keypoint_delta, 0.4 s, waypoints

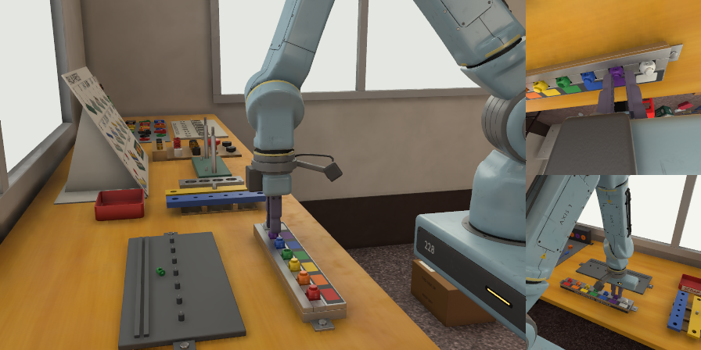R 16 277 786, 0 100 0, -21 0 98, 15. Base. Camera 321, 0 24 97, 100 1 0

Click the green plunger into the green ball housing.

R492490493502501496498501504 B500500500
